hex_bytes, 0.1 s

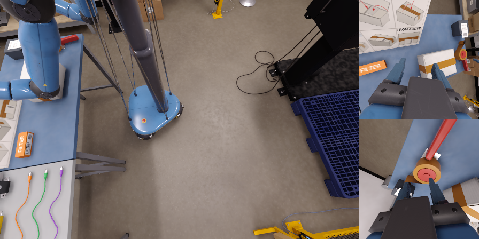R -928 702 892, -39 91 -9, 76 26 -60, 50. L -938 553 328, -41 84 36, 23 -28 93, 70. Base. Camera 1692, -3 94 33, 100 4 0

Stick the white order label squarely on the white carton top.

7777818638A27656EC772800800800800800800411800800800
